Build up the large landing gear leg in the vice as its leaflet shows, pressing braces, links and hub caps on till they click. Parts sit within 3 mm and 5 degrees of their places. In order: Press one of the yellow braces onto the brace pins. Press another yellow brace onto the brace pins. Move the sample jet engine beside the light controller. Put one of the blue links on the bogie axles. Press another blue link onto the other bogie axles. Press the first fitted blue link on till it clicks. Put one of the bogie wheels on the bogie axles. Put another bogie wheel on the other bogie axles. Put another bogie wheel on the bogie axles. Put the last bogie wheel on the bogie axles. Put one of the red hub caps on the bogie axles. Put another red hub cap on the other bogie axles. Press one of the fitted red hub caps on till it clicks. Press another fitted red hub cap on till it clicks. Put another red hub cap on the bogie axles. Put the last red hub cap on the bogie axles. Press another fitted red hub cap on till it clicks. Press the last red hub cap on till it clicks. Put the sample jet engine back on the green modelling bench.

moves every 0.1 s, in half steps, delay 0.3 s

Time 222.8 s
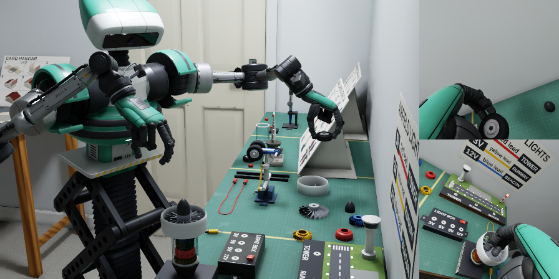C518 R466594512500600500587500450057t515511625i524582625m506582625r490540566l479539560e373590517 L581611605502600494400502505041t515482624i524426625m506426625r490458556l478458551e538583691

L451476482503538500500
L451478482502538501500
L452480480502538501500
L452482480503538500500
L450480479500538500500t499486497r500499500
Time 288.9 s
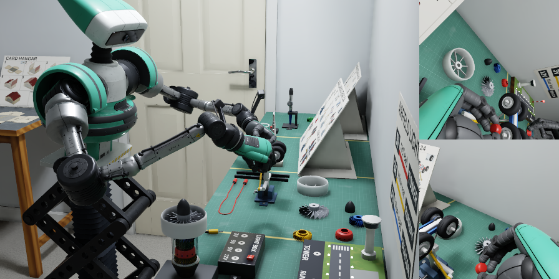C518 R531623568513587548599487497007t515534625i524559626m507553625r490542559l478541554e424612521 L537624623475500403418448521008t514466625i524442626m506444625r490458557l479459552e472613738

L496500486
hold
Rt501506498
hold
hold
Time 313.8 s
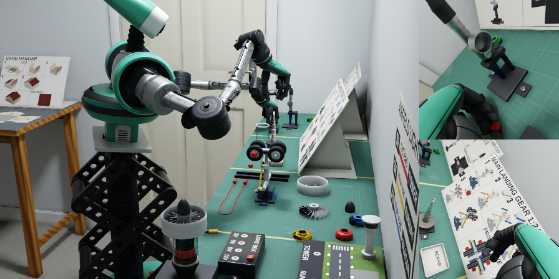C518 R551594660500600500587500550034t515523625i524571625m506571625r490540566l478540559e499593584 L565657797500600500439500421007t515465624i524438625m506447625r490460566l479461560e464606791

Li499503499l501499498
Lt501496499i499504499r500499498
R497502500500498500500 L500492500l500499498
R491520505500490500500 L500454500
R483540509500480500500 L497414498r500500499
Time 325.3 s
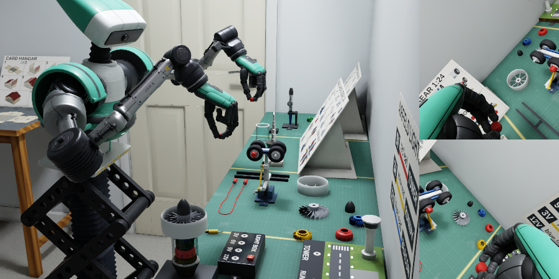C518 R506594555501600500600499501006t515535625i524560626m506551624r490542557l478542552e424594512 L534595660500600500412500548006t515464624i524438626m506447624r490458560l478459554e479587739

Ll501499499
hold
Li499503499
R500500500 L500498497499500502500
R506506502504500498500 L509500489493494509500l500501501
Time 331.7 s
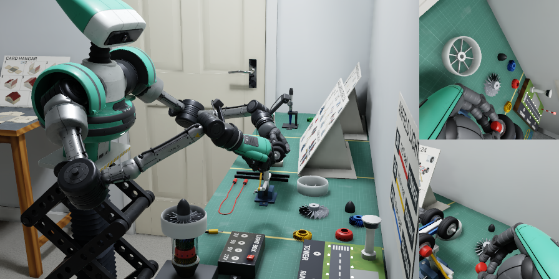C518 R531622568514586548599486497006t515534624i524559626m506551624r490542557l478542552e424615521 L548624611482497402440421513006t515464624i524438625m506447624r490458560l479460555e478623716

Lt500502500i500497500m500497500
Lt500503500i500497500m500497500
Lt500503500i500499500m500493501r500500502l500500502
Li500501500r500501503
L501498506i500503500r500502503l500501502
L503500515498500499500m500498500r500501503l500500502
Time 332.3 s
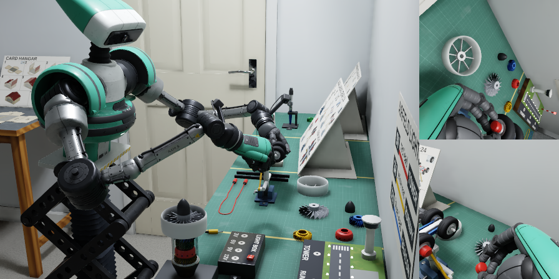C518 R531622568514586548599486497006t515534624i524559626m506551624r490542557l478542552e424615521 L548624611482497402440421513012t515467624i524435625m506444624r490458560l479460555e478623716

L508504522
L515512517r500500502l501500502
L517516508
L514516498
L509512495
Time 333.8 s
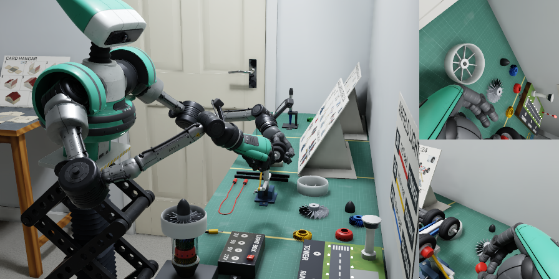C518 R531622569514587548599486497006t515534624i524559626m506551624r490542557l478542552e425615521 L552628613482496402440421514016t515469624i524437625m506437625r491460566l479461559e478624714

Lt501501501
R499490494505502504500 L497498498504502498500t501501501
R501468493515508510500 L505496532505504494500
R501452493524512514500 L514494557508506486500
R501454498526514518500 L511494554514510478500
R502462501526514518500 L504492537517514472500t500499499
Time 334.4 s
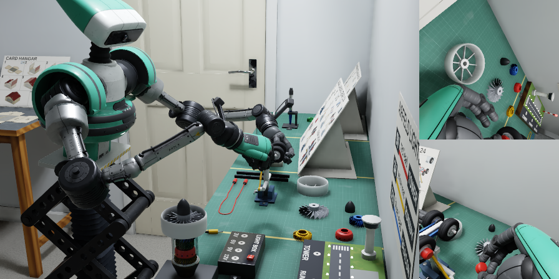C518 R531620568513586550599488495006t515534624i524559626m506551624r490542557l478542552e425614521 L552628613480497402439422514017t516469625i524437625m506437625r491460566l479461559e478624714

R504478498526512518500 L500492523516516470500
R507490495526512518500 L497492513516516470500
R507500495526514518500 L495490509516514470500
R507506498526514518500 L495490509516514470500
R506512499526514518500 L495492509517516472500
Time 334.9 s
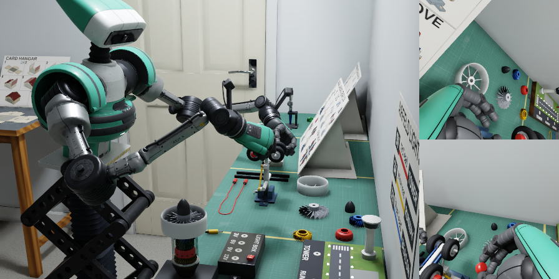C518 R532610568507572569598507482006t515534624i524559626m506551624r490542557l478542552e429613522 L554627625471515406425436513017t516469624i524437625m506437625r491460566l479461559e478620719

R508516499525514517500 L494492508517516472500
R510518497525514517500 L495492506516514470500
R507520498526514518500 L495490506516514470500
R507522498526514518500 L495490509515516471500
R508522499528514517500 L493492509515516471500
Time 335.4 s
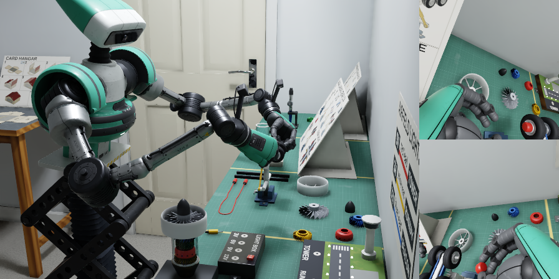C518 R534613568507555583592528474006t515534624i524559626m506551624r490542557l478542552e430615524 L552626627465538414412456516017t516469624i524437625m506437625r491460566l479461559e479617721

R507520501526514515500 L494492508516514470500
R507522501525514517500 L492492507518514471500
R508520503525512517500 L492490507518516471500
R508520506526512518500 L492492507515516471500
R509518512526514518500 L494492508515514471500
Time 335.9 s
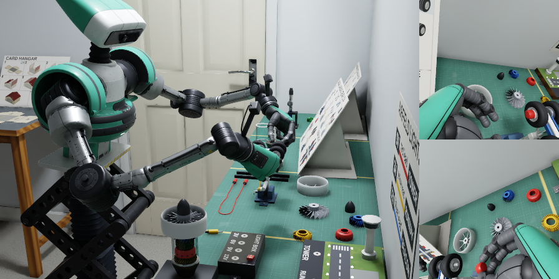C518 R536617568511534594583549473006t515534624i524559626m506551624r490542557l478542552e430619526 L551624630468560426405479524017t516469624i524437625m506437625r491460566l479461559e480614724

R509516517526514518500 L494494508515514471500
R509514530526514518500 L491492508516516470500e499484514
R510510539525514517500 L491492508516516470500
R511504547522512514500 L492492507515514471500
R509502540517508511500 L493496505513512477500
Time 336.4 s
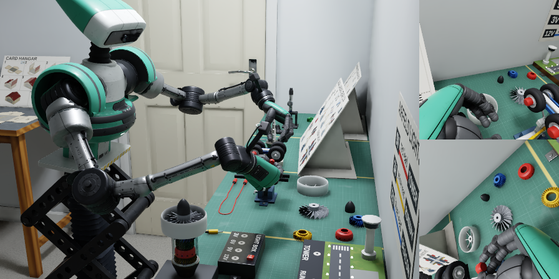C518 R539622571519512597569569478006t515534624i524559626m506551624r490542557l478542552e430623530 L549623632477577441407500536017t516469624i524437625m506437625r491460566l479461559e480611727

R506500522508504506500 L496496502507506488500
R501500506
hold
hold
R499500507500506500500
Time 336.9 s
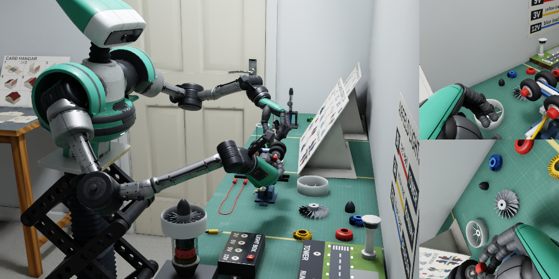C518 R542622580526500597560578484006t515534624i524559626m506551624r490542557l478542552e431627534 L548622634488587452412514546017t516469624i524437625m506437625r491460566l479461559e479609730

R499500517497510500500
R498500522497508500500
R501500518500506500500
R501500511
hold
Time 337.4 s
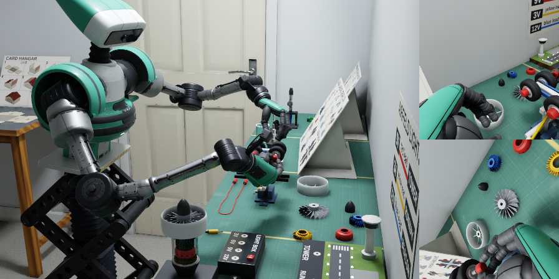C518 R542622582530501595560578480006t515534624i524559626m506551624r490542557l478542552e430627534 L548622634488587451412513546017t516469624i524437625m506437625r491460566l479461559e479609730

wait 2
R500500503
R501500506497500500500
R501500508
R503498510
R503500510
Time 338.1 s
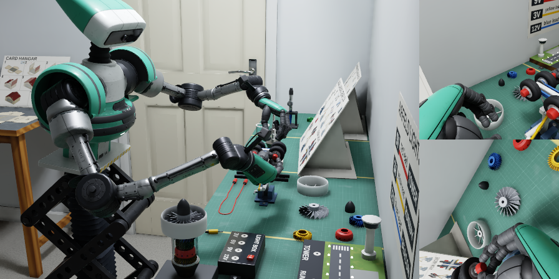C518 R542623584532501595559578479006t515534624i524559626m506551624r490542557l478542552e430628535 L548622634488587451412513546017t516469624i524437625m506437625r491460566l479461559e479609730

R503500510
R501500508i499494498m500501501
R501500508t502507498m500499499
R501500508
R500500500
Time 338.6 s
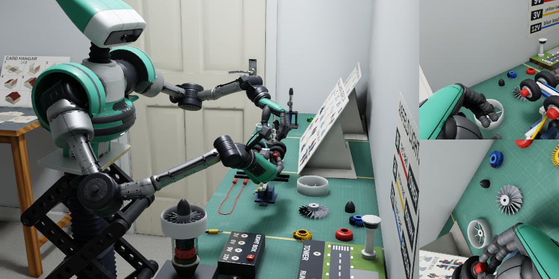C518 R543623587532502595559578478006t515534624i524559626m506551624r490542557l478542552e431628535 L548622634488587451412513546017t516469624i524437625m506437625r491460566l479461559e479609730

hold
hold
hold
hold
hold
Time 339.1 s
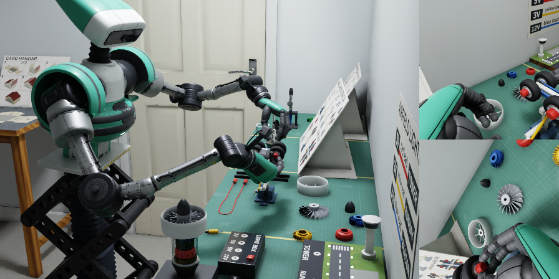C518 R543623587532502595559578478005t515535624i524559626m506550623r490542557l478542552e431628536 L548622634488587451412513546017t516469624i524437625m506437625r491460566l479461559e479609730

Rt502505499i499495498
Rt501502499i499498499
Rt500499500i500501500
Rt500499500i500501500m500501500
R499498502t500499500i500502500m500503500
Rt500498500i500502500m500504500
Rt500496500i500504500m500504500
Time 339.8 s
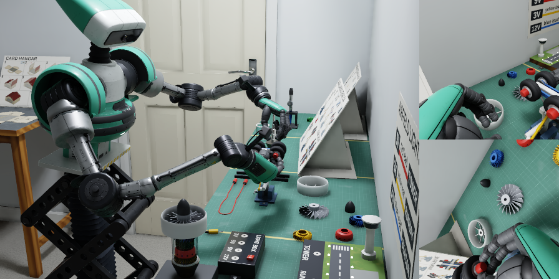C518 R543623587532502595559578478007t515533624i524560626m506550623r490542557l478542552e431628536 L548622634488587451412513546017t516469624i524437625m506437625r491460566l479461559e479609730

Ri500502500
hold
hold
Rt500501500m500506501r500500502l500499502
R499500492t500502500i500499500m500507502r500500504l500498504
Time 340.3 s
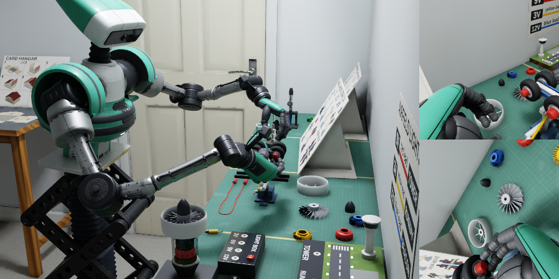C518 R543623588532502595559578478015t515529624i524564626m506555623r490542557l478542552e431628536 L548622634488587451412513546017t516469624i524437625m506437625r491460566l479461559e479609730

R496500482l500500503
R500506477m501503501r499500503l500500503
R506512479r500498504
R510514487l500500502
R511512496r500499503
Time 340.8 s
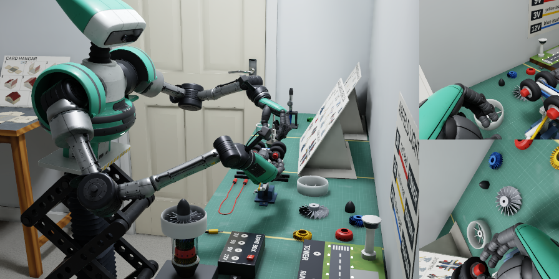C518 R542623585532502595559578478017t515531624i524563626m506561625r490542561l478541555e430628535 L548622634488587451412513546017t516469624i524437625m506437625r491460566l479461559e479609730

R509508505
R507502508r500500501l501499501
R503498510
R502498514
R504500518t501499500l500499501
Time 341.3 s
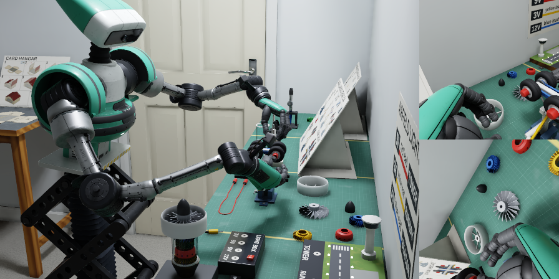C518 R545626583532502595559578479017t515531624i524563626m507562625r490541565l478541558e431628536 L548622634488587451412513546017t516469624i524437625m506437625r491460566l479461559e479609730

R504500521500498500500
R504500521
hold
Rt502499501
hold
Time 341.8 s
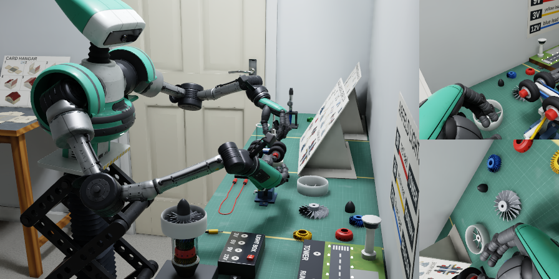C518 R545626584532501595559578479017t514531624i524563626m507562625r490540566l478539559e432628537 L548622633488587452412513546017t516469624i524437625m506437625r491460566l479461559e479609729

R504500518t502496502i500502500m500503500
R496498492496500502500t502489501i500508500m500508500 L498494509503500500500
R488494457493498499500t502481501i500513500m500513500 L493488515507500498500
R488484445484494498500t501480500i500516500m500516500 L491482518510500497500
R489478456476490499500t499484499i500517500m500517500 L488480516510500497500
R494474478471488498500t499486499i500517500m500517500 L487480513508500499500
R499474492471488498500t499485500i500517500m500517500 L490482515508500499500
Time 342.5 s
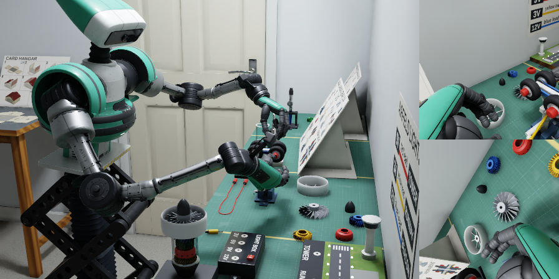C518 R544626581530503595560577478034t516521625i524571626m507570625r490540566l478539559e431627535 L548621636488588454412513546017t516469624i524437625m506437625r491460566l479461559e479608731

R498472493470488497500t500484499i499516499m500517500 L489482517510500497500
R493472487470486497500t500487499i499511499m500514500 L489482517510500497500
R484472475470486497500i500506499 L489482514510500497500
R477474464471488498500 L489482514508500499500
R470476454471488498500i500501500 L489482514508500499500
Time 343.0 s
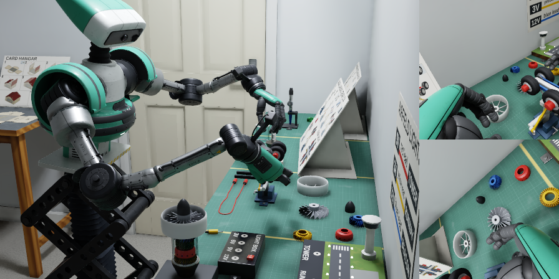C518 R542620574521527594564569466089t515495624i524599626m507599626r490540566l478539559e435619530 L545616640490592461412511547017t516469624i524437625m506437625r491460566l479461559e479604733

R463476443470486497500 L489480514510500497500
R455476434470486497500 L489480517510500497500
R452476429471486498500 L488482516510500497500
R451478426471488498500 L489482514510500497500
R451478426470488497500 L489482514508500499500
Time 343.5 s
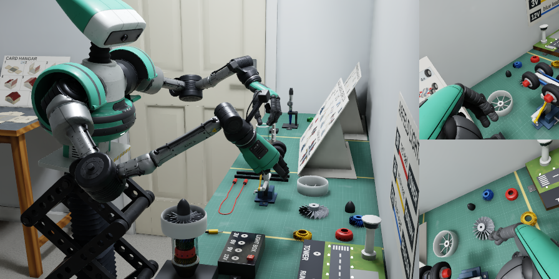C518 R535615563512551585571556456096t515488623i524605624m507607626r490540566l478539559e433611523 L542612644492595469412509548017t516469624i524437625m506437625r491460566l479461559e479601735

R451478426470486497500 L490482515508500499500
R453478427471486498500e458464472 L490482515510500497500
R453478427471486498500 L489482514510500497500
R450478428470486497500 L488482516510500497500
R450480428470488497500 L488482516510500497500
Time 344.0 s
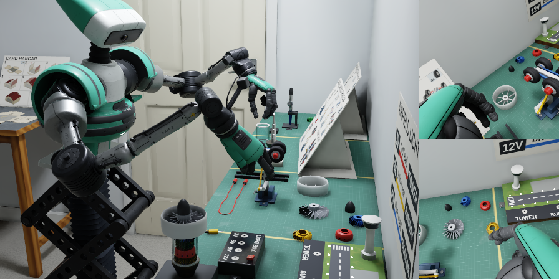C518 R522610542505573568578540451096t515488623i524606624m507607626r490540566l478539559e423603515 L539607649494597477412506548017t516469624i524437625m506437625r491460566l479461559e478597736

R450480428471488498500 L489482514510500497500
R452480429471488498500 L490482515508500499500
R452480429471488498500 L490482515508500499500
R450478428470486497500 L490482515510500497500
R450478428468486498500 L489482514510500497500
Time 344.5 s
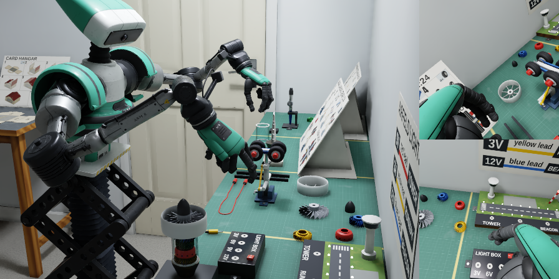C518 R508605522501589546584525452096t515488623i524606624m507607626r490540566l478539559e411594509 L536602653497599485413505548017t516469624i524437625m506437625r491460566l479461559e478594738

R450480428468488498500 L488482516510500497500
R450480428471488498500 L488482516510500497500
R449480429471488498500e421390517 L489482514508500499500
R450480430471488495500e429398526 L490484515508500499500
R466486453480492497500 L494488511
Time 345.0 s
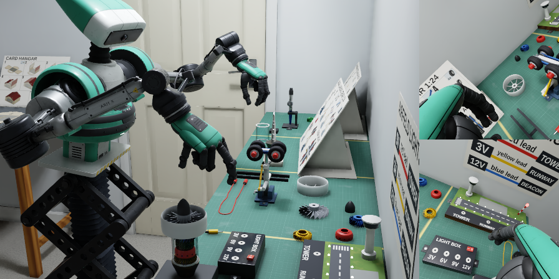C518 R495600501499598519590510457096t515488623i524606624m507607626r490540566l478539559e395582507 L534598658499600494413502548017t516469624i524437625m506437625r491460566l479461559e479591738

R486494479 L496494505503500500500
hold
R503500500
hold
hold
